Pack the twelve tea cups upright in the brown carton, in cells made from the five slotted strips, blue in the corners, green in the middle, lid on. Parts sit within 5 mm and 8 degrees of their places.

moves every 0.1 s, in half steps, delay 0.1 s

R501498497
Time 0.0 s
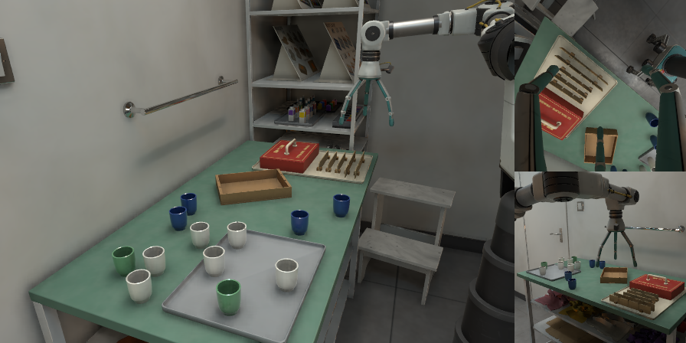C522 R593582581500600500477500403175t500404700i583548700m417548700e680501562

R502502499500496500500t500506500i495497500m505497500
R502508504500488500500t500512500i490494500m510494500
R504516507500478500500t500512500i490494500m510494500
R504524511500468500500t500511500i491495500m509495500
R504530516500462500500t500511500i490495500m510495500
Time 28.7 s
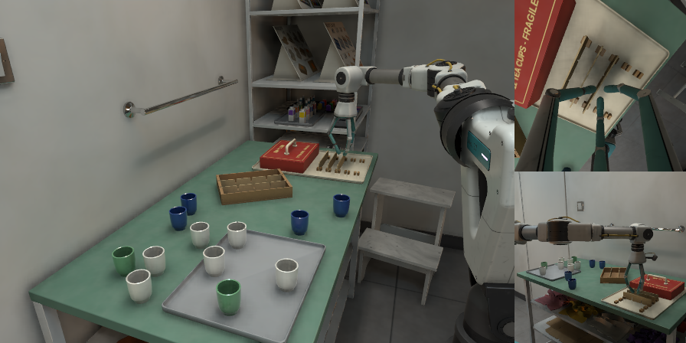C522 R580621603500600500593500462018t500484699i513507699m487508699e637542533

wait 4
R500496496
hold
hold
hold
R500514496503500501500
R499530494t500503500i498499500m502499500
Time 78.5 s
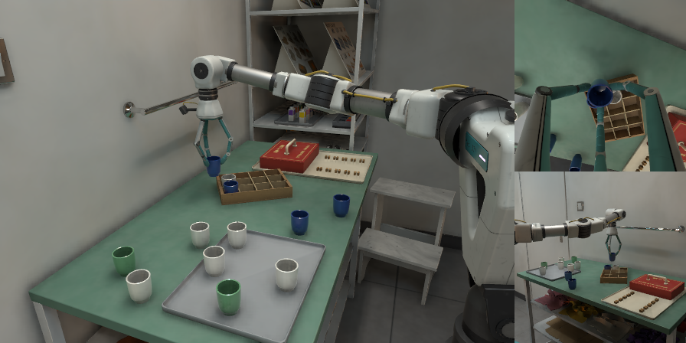C522 R461603542500600499554501584041t500473698i523513699m477514699e547546517

R541504612
R530514584
R521520550
R512520521
R506514506
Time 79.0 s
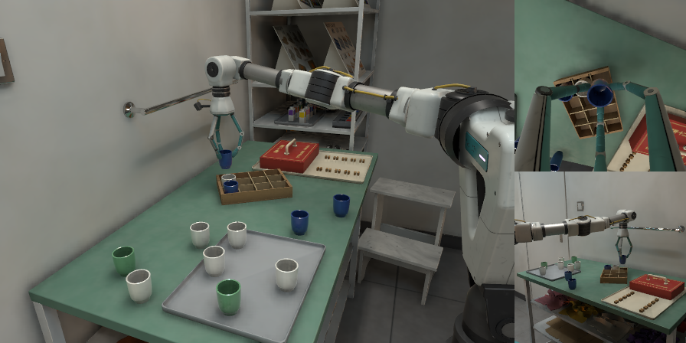C522 R467606559500600499555501584041t500473698i523513699m477514699e546544516

hold
hold
R506498494i470485489m529479488
R506498494
hold
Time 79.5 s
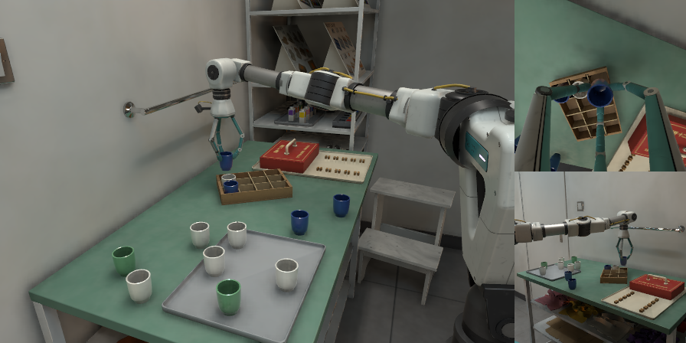C522 R467608560500600500554500584041t500473698i522514699m476514699e546544516

R503500494
R503518494i472484489m530480488
R505538493
R506556494
R504562495
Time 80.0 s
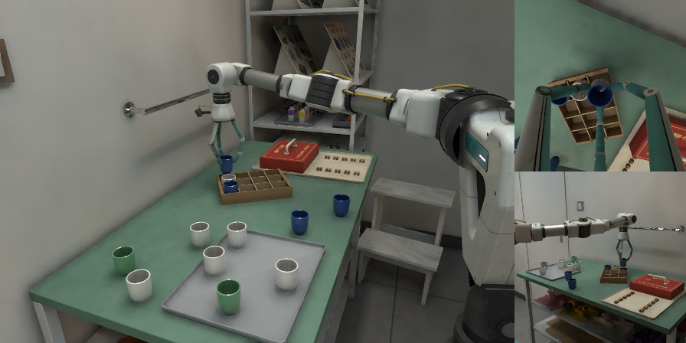C522 R467614560500600500554500584041t500473698i522513699m476514699e547548517

R504556495
R503548494t500517496i479488493m523485492
R504532495t500506499i493496498m508495498
R504520495t500499500i501500500m499500500
Rt500499500i501501500m499500500
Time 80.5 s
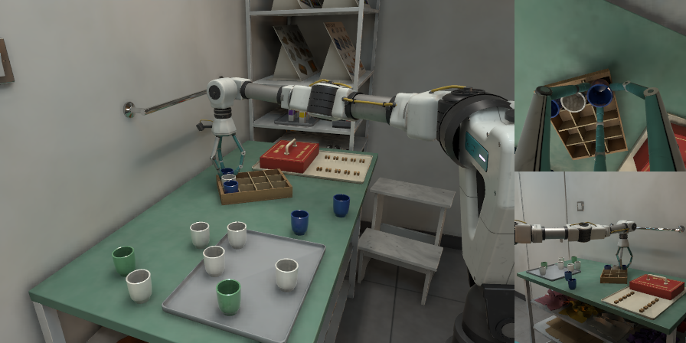C522 R467624560500600500555500584043t500471698i523514699m475514699e547553517

Rt500499500i501501500m499501500
Rt500498500i501501500m499501500
Rt500495500i505503500m496502500
Rt500495500i506503500m496502500
Rt500497501
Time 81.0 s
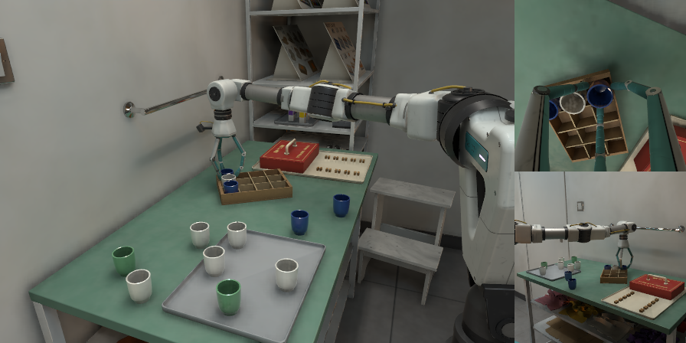C522 R467624559500600500555500584054t500466698i528517699m471517699e547553517

hold
hold
R506496494
hold
hold
hold
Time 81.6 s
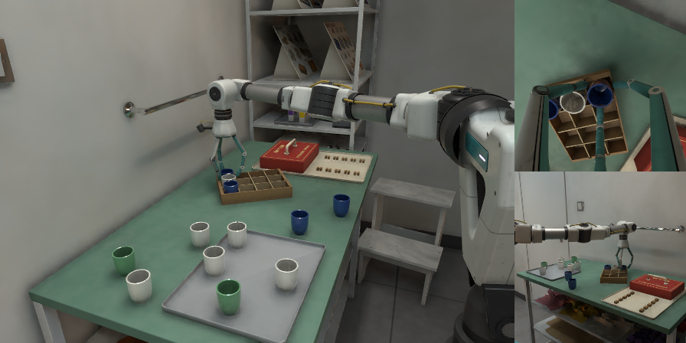C522 R467624559500600500555500584057t500465699i530518699m470517699e548553517

R503472494
R501450486
R494436455
R486440421
R482456391i500500501
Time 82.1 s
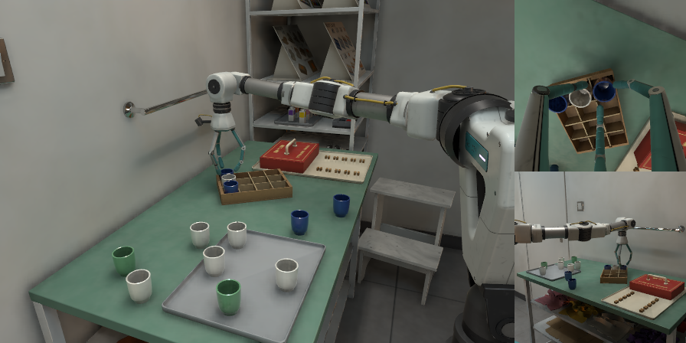C522 R466616554500600500554500584057t500465699i530518699m470517699e549551519

R478470377e496516497
R475482370
R474488369
R473492367
R474496366
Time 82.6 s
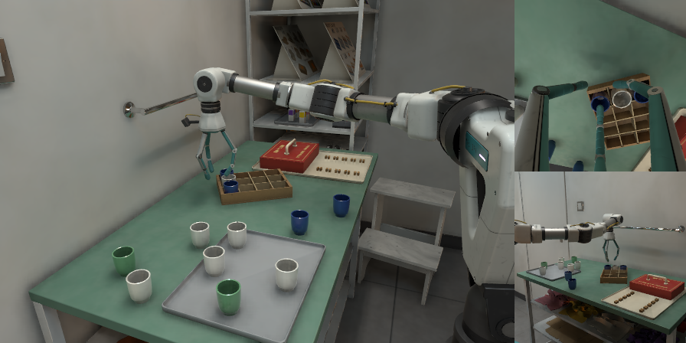C522 R460612527500600500555500584057t500465699i530518700m470517699e548554518

R475496368
R475498368
R474498369
R474498369
R474496369
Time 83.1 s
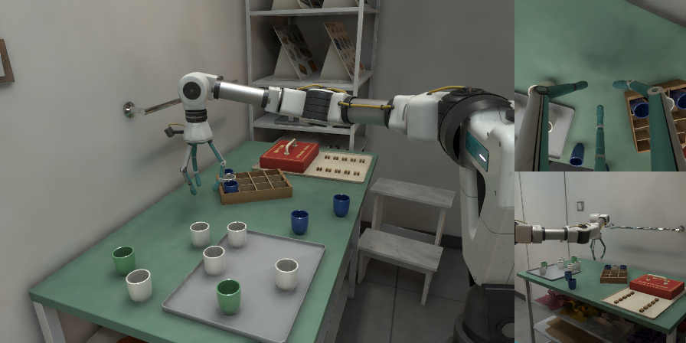C522 R453612498500600500555500584057t500465699i530518700m470517699e541556511

R474496369
R474496369
R474498369
R474498369
R474496369
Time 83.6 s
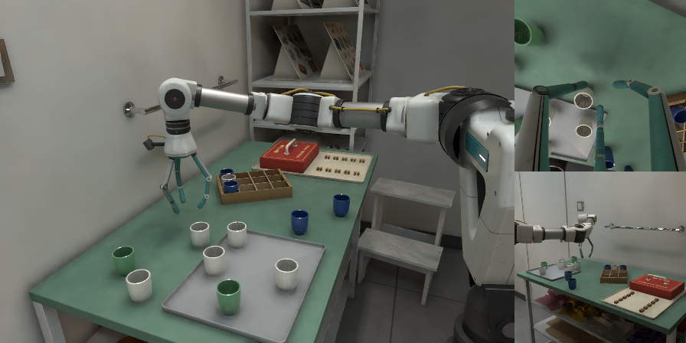C522 R447612470500600500555500584057t500465699i530518700m470517699e530557499

R474496369
R474496369
R474498369
R474498369e455500406
R474500369e459500400
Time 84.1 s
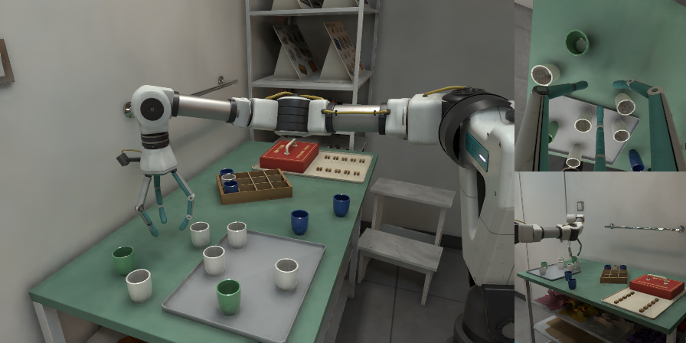C522 R440612442500600500555500584057t500465699i530518700m470517699e519555481

R475502370
R476504374
R480508384
R483514411
R489518442
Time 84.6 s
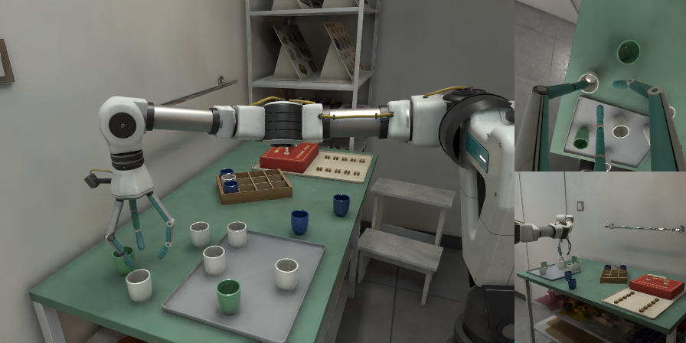C522 R435614417500600500555500584057t500465699i530518700m470517699e512554459

R496518472
R501514490
hold
R502502499
hold
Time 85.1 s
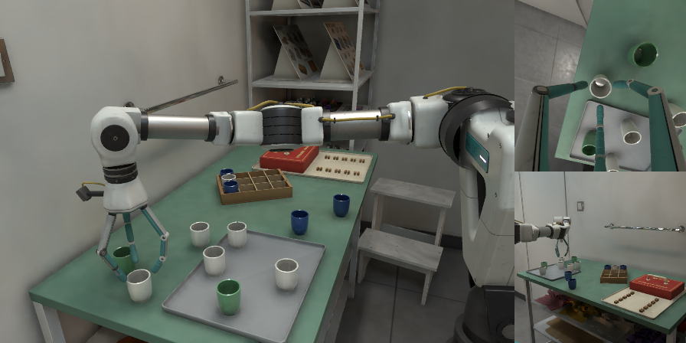C522 R434617413500600500555500584057t500465699i530518700m470517699e512555456

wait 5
R502498499
hold
hold
R499514498
R499530498
R499538498
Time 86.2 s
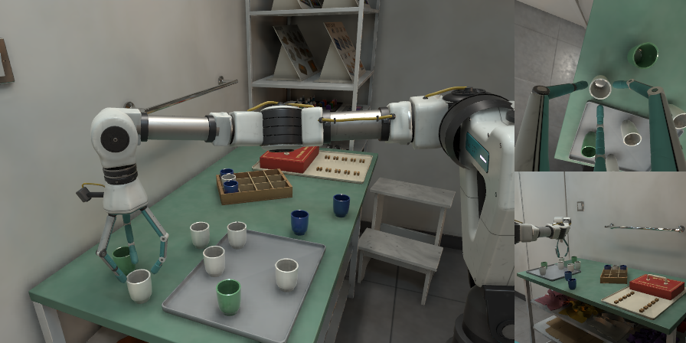C522 R433619414500600500555500584057t500465699i530518700m470517699e512556456

R501532497t500503500i497498500m502499500
R501522497t500505500i495497500m504498500
R504512498t500505500i495497500m504498500
R504506498t500505500i495497500m504498500
Rt500504500m504498500
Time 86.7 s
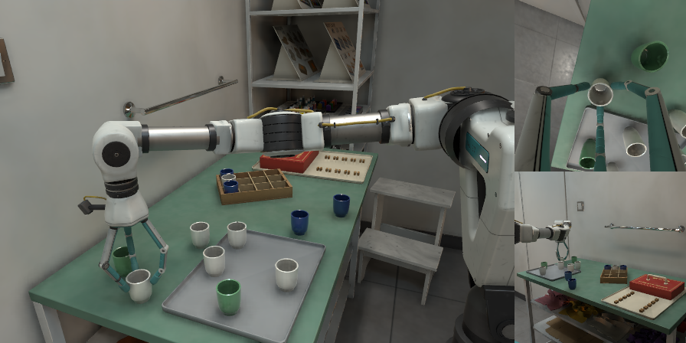C522 R433624414500600500555500584046t500471699i525515700m474515699e512559456

Rt500506498i491495497m508495498
Rt500515496i480488493m519489494
Rt500522493i471483489m528484490
R502494499t500521494i474484490m527485490
R503470501t500520494m526485491
R506440506t500519495i475485491m525484491
R514412526t500518495
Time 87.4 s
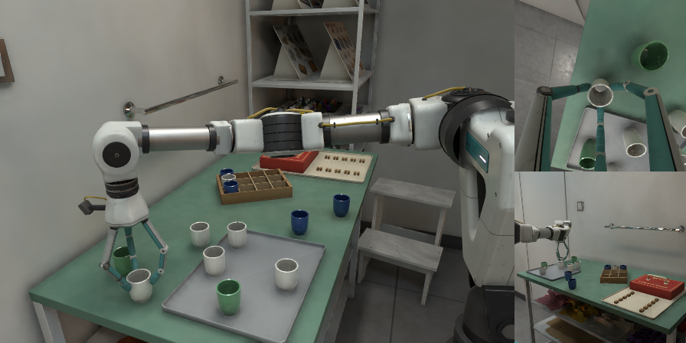C522 R433622414500600500555500584041t500474698i523514699m476515699e512557457

R527400554
R540412585
R549432606
R554456619
R557472624e547496615
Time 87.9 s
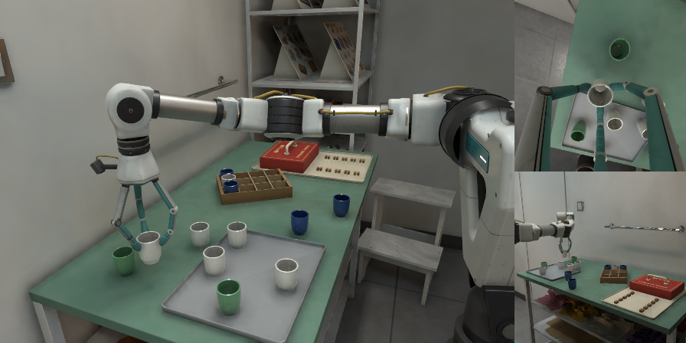C522 R440605429499600500555501584041t500473698i523514699m476514699e517552476

R558486626e554488614
R558492626e561484610
R558496626
R559496628
R559498625
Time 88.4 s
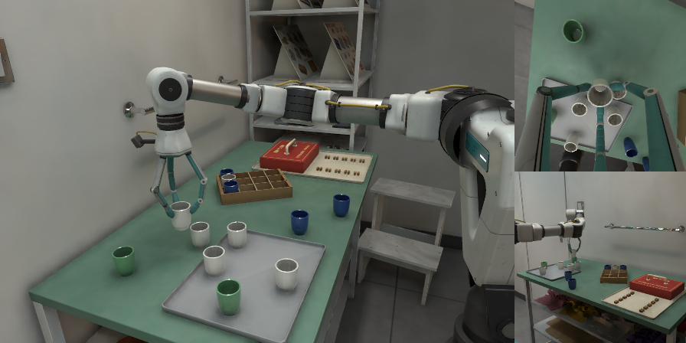C522 R452603457499600500554501584041t500473698i523514699m476514699e531550501

R558498626
R558498626
R558496626
R559496628
R558496626
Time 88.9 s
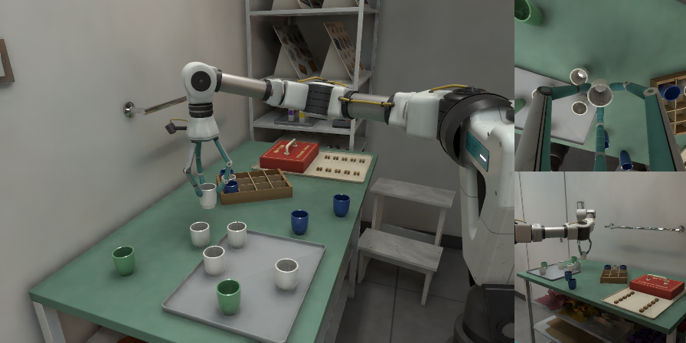C522 R465603485499600500554501584041t500473698i523514699m476514699e548551518

R558498626
R558498626502500499500
R558498626
R558500626
R557502624
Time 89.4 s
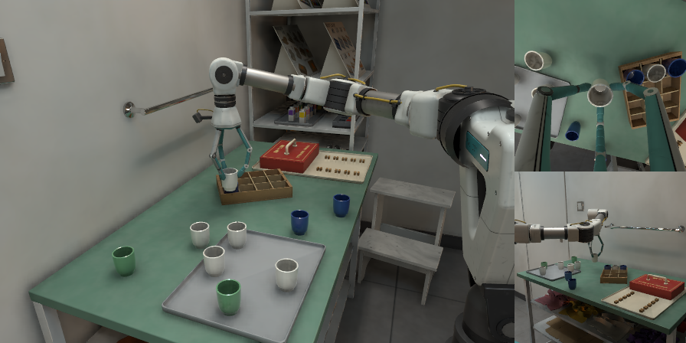C522 R477603513500600500554500584041t500473698i523514699m476514699e565551528

R553506617
R541512592
R528518560
R515518528
R508514510
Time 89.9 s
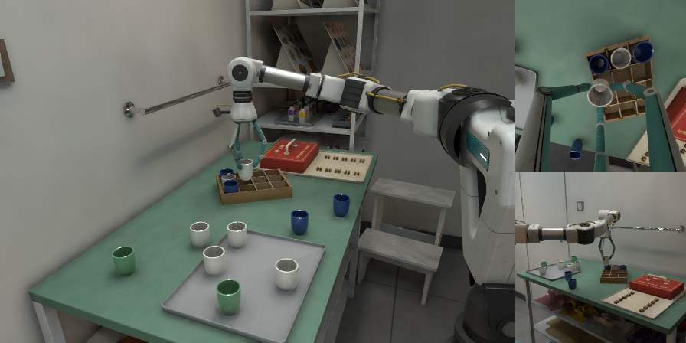C522 R487606534500600500555500584041t500473698i523514699m476514699e575552532

R503506501i476486491m524483491
hold
hold
Rm526484490
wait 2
Rt500519495i475485491
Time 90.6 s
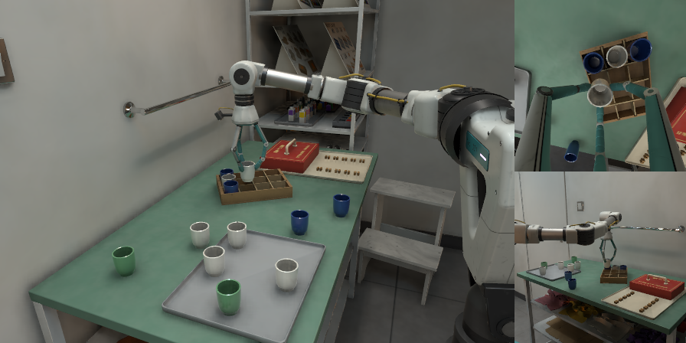C522 R487608535500600500555500584041t500473698i522514699m475514699e575552532

hold
R500496496
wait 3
R501516497
R500538496
R500558496
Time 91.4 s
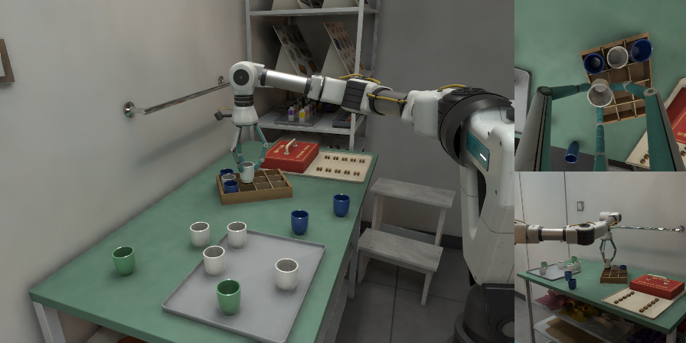C522 R487611535500600500555500584041t500473698i522514699m475514699e575553532

R501564497
R501556497i476485491
R501548497t500514496i482489494m520488493
R501532497t500505499i494496498m507496498
R503520496t500499500i500501500m499500500
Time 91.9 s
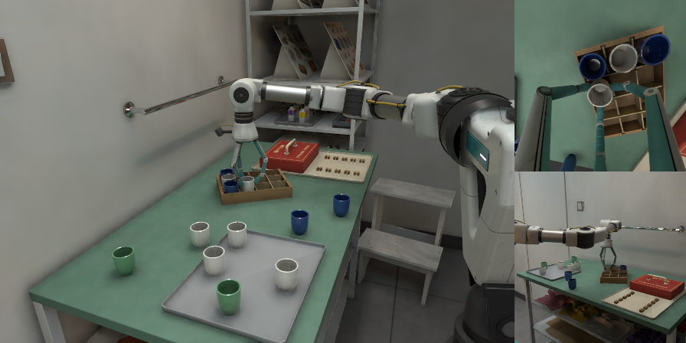C522 R486623535500600500555500584042t500473698i523514699m475514699e576557532

Rt500499500i501501500m499500500
Rt500498500i501501500m499501500
Rt500498500i502501500m498501500
Rt500495500i505503500m496502500
Ri505502500
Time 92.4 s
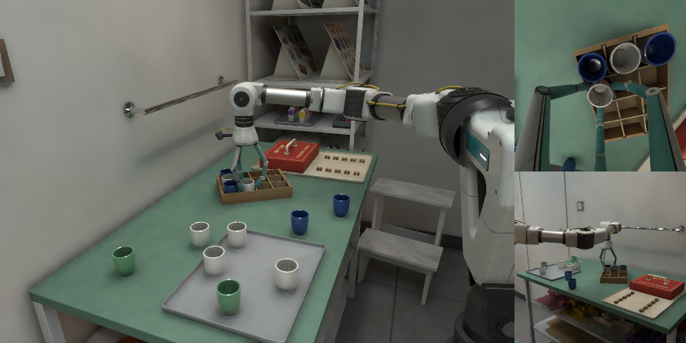C522 R486624535500600500555500584050t500469699i526516699m472516699e576558532

Rt500497500i504501500
R501494497t500498501
R501472497
R497450490
R477434462501500502500
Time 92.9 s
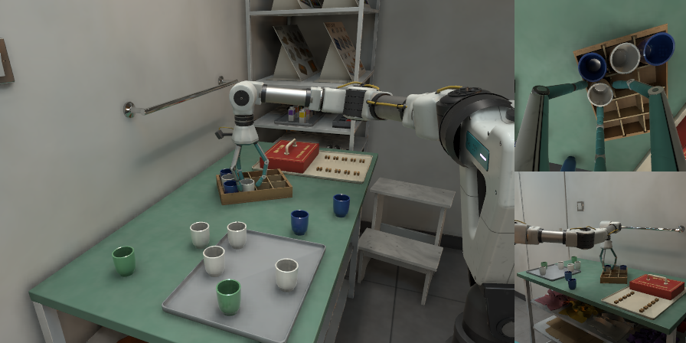C522 R486621534500600500555500584057t500465700i530517699m470517699e575557532

R457436430
R438452404502500504500
R430468393502500504500
R427480387503500505500
R425488384e420498455
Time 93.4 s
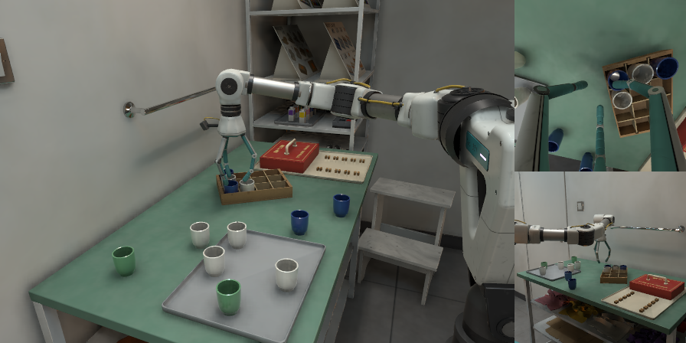C522 R473611516498600501554500584057t500465700i530517699m470517699e562554526

R425494384500500504500e421496452
R425496384500500504500
R425496384501500506500
R425496384
R427496383503500505500
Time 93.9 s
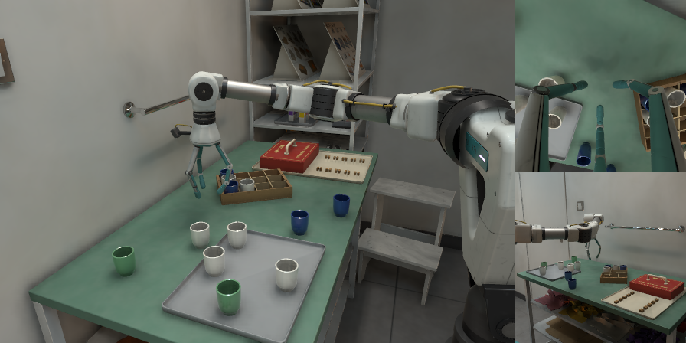C522 R456611491495600502554501584057t500465700i530517699m470517699e544553514

R426496386503500505500
R426498386503500505500
R425498384501500506500
R425498384501500506500
R427496383501500506500
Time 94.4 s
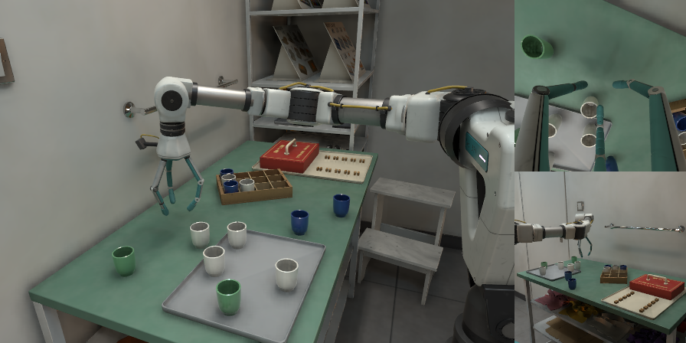C522 R439611467492600503555502584057t500465700i530517699m470517699e527552496

R428498385503500505500
R428500385503498505500
R428504389503498505500
R433508395501500506500
R449514419501500506500
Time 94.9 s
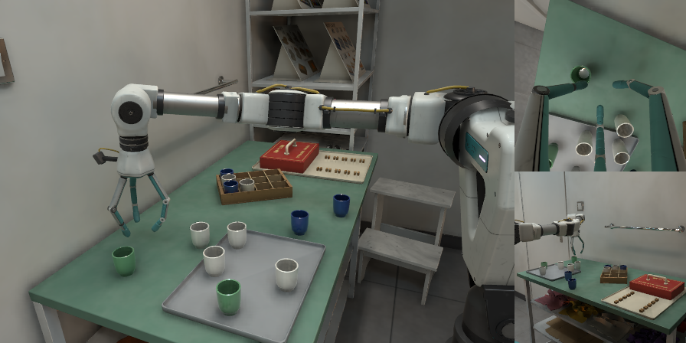C522 R422612443489599504554502584057t500465700i530517699m470517699e515548468

R467518445
R486518474
R496514489
R501508497
R503502496501500502500
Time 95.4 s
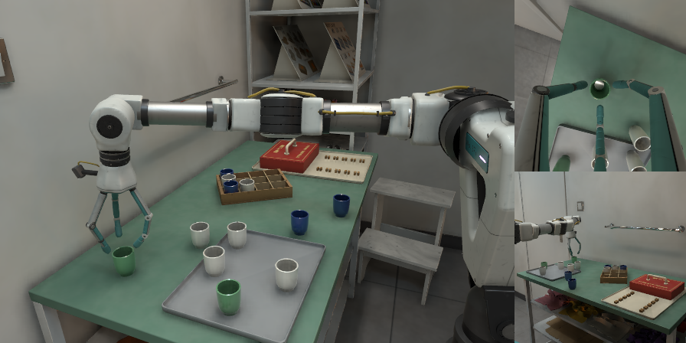C522 R417616436488599505554503584057t500465700i530517699m470517699e512549459

hold
hold
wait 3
R504498500
hold
hold
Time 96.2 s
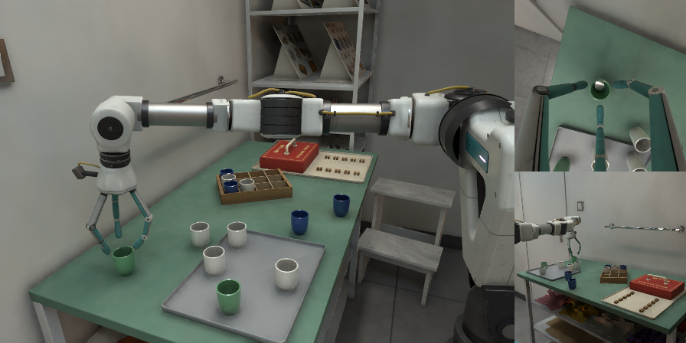C522 R417616436487599505554503584057t500465700i530517699m470517699e512549459

hold
hold
R504516498
R504534500
R504542500
R503536501t500503500i498499501m502499501
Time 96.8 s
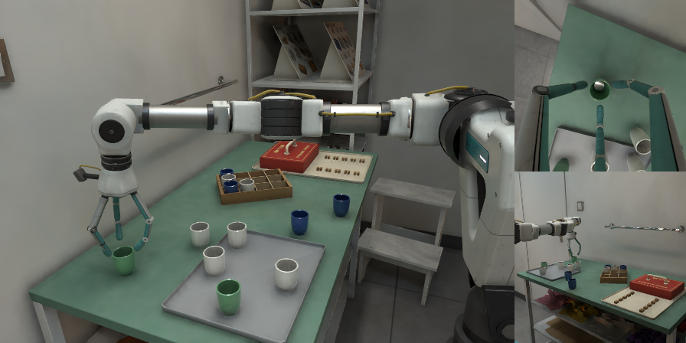C522 R417620437487599505554503584057t500465700i530517699m470517699e512551460

R504524498t500505500i496498501m504498501
R504514498t500505500i496498500m504498500
Rt500505500i495497500m505497500
Rt500503499i495497499m505497499
Rt500511497i486491496m514492496
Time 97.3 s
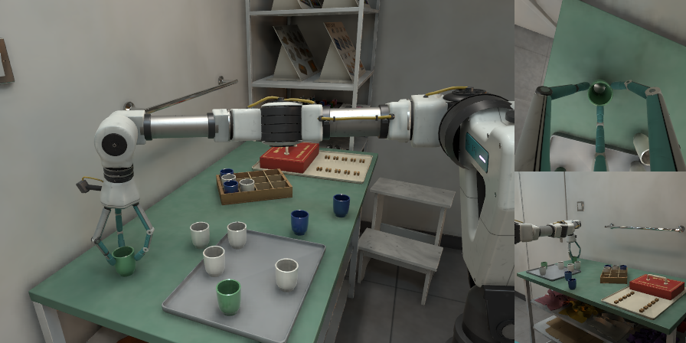C522 R417624437487599505554503584046t500471700i525515700m475515700e513553460

Rt500520494i475485491m525486491
Rt500524492i470483488m530482488
R504494498t500523493i471483489
R505472502
R510446510i471482489m530481488
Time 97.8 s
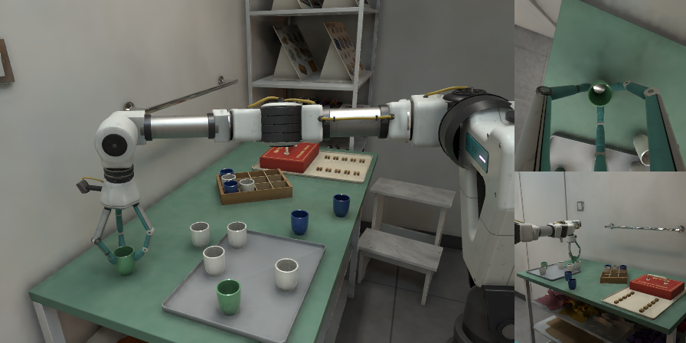C522 R417624437487599505554502584041t500473698i523514699m476514699e513553460

R525428537
R544428567
R558442594
R566456608
R569470610
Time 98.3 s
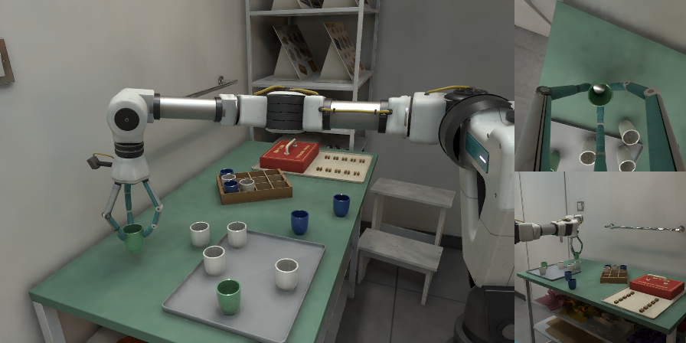C522 R425611449487599505554503584041t500473698i523514699m476514699e519549480

R570478612
R570484612
R569486613
R569488613
R570490612
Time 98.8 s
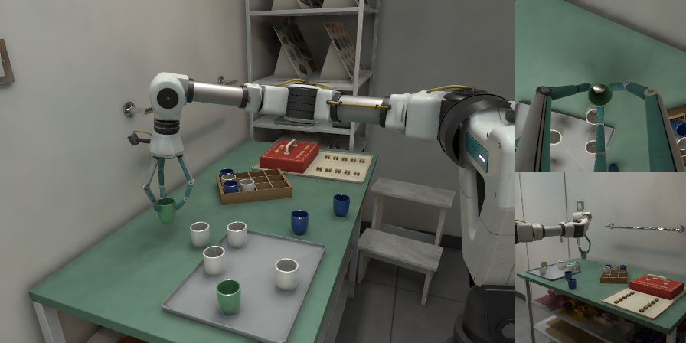C522 R439608474486599505554503584041t500473698i523514699m476514699e534550504

R571490614
R571490614
R570490615
R569490613
R569488613
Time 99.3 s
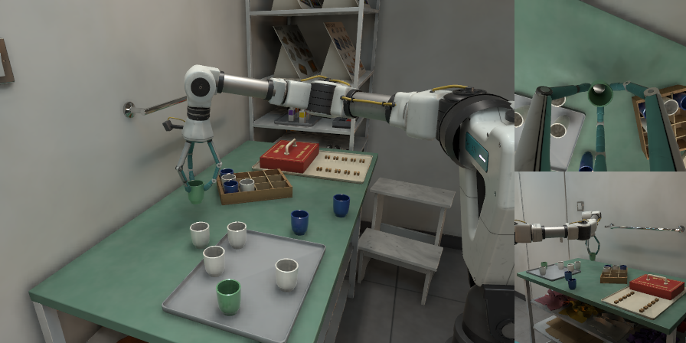C522 R455606499487599505554503584041t500473698i523514699m476514699e551550520

R569488613
R570488615i472482489m530480488
R570490615
R571490614
R570492612
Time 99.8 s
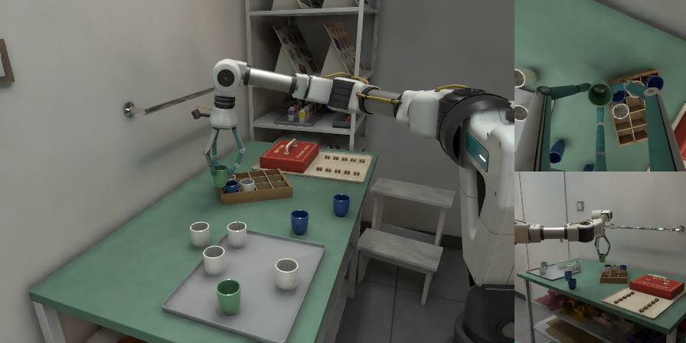C522 R470605525487599505554503584041t500473698i523514699m476514699e568550530

R567496609
R563500602
R548508579
R532514551
R517516523
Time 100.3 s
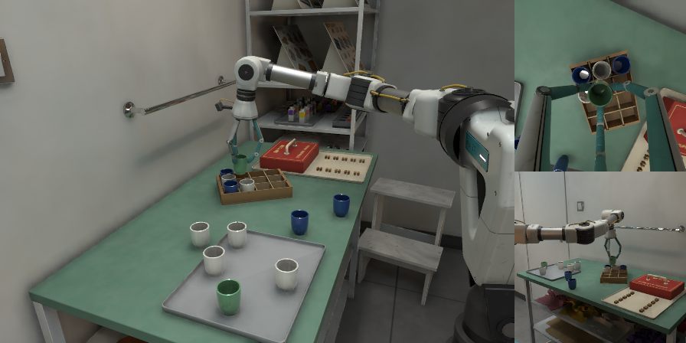C522 R483605546487599505554503584041t500473698i523514699m476514699e580551534

R507512505
hold
hold
hold
hold
Rt500521494m530479487
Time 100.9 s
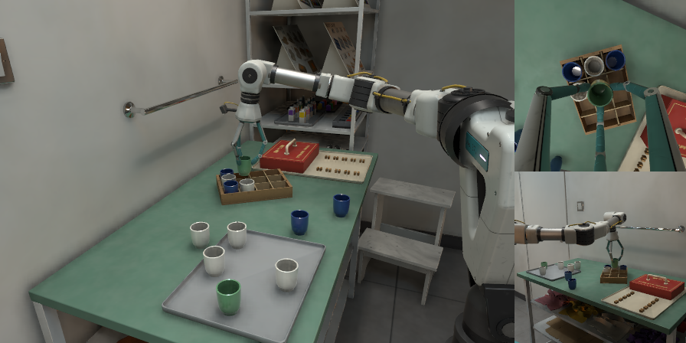C522 R484608548487599505554503584041t500473698i523514699m476514699e581551534

R501496497
hold
hold
R499516498501502497500
R499536498502502495500
R499556498502500495500
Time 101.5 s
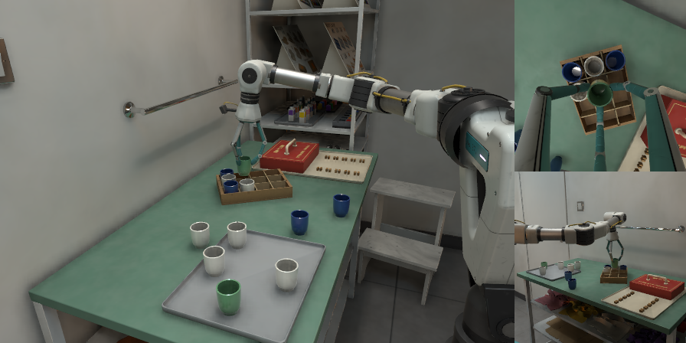C522 R484609548488599505554502584041t500473698i522514699m476513699e580552534

R501560497
R503556496
R503546496500500500500t500517496i478486492m523484491
R501532497t500506499i493495498m508495498
R501520497t500499500i501500500m500501500
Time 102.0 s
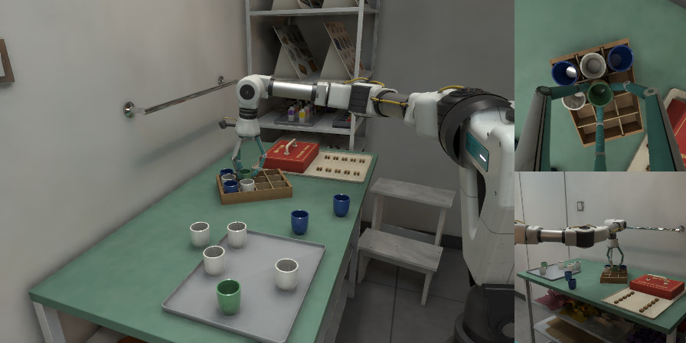C522 R484622548490599506554501584042t500472698i523514699m476513699e580556534

Ri501501500m499501500
Rt500499500i501501500m499501500
Rt500498500i501501500m498500500
Rt500495500i505503500m495502500
Rt500495500i505503500m494503500
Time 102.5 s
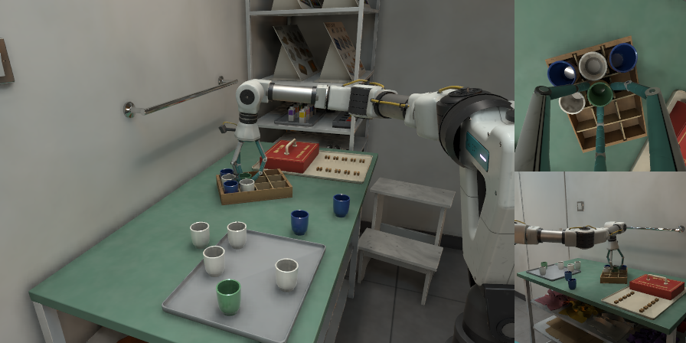C522 R484624548490599506554501584048t500469699i525516699m474515699e580556534

Rt500497501m494503501
Ri502500500m495502501
R502494499m495502501
R503476496m495502501
R501452490
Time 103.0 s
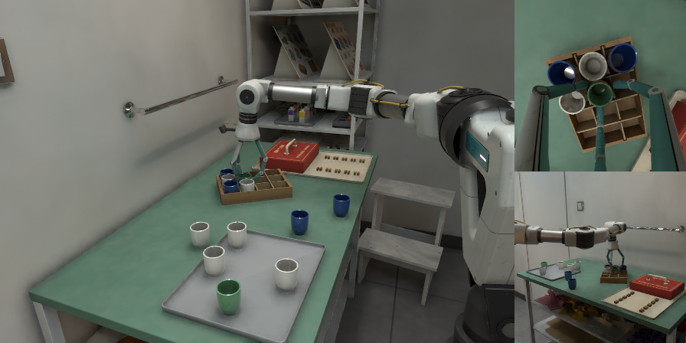C522 R484624548490599506554501584058t500465699i530517699m468518699e580556534

R498436458500500500500m501499500
R493436421499500498500t500499500m503499500
R490452389498500496500
R488468374
R488480370498500496500
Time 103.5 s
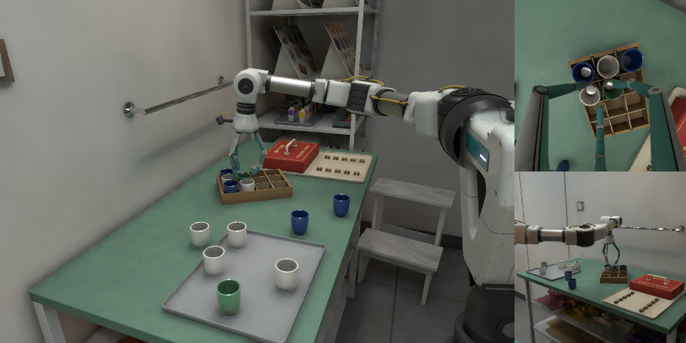C522 R482613535491599505554501584058t500464699i530517699m469518700e577553533

R489488367498500496500
R488494365498500496500
R488496365497500495500
R488498365
R488498365497500495500
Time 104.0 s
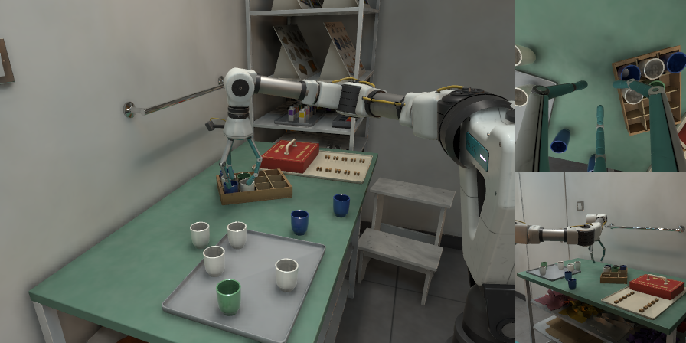C522 R479611507494600504554500584058t500464699i530517699m469518700e566555529

R490498364
R490496364496500497500e436502462
R488496365496500497500
R489496367
R489498367498500496500
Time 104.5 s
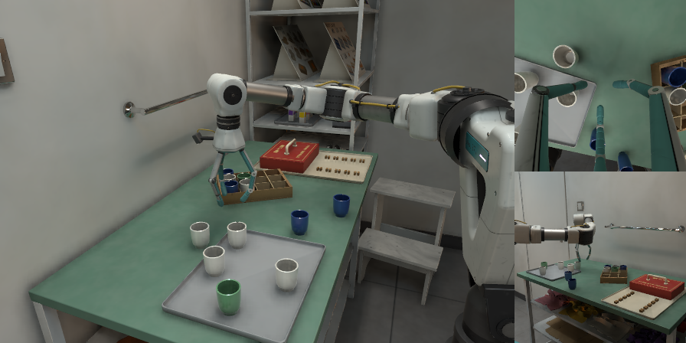C522 R476611478496600502555500584058t500464699i530517699m469518700e552555520

R489498367498500496500
R488500365498500496500
R489500367498500496500
R489504372498500496500
R489508380
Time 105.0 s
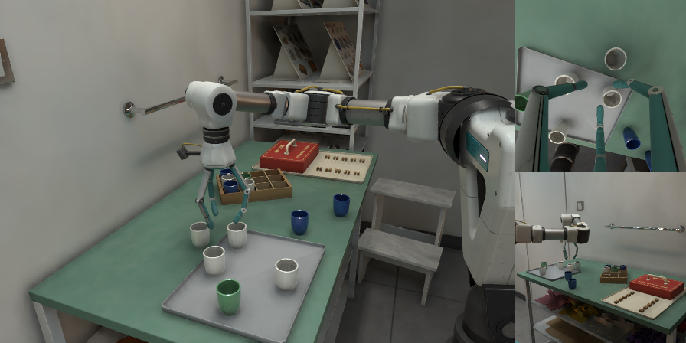C522 R473611449499600501555500584058t500464699i530517699m469518700e536557506

R491514409497500499500
R497518440
R501518472
R500514488
R501508497
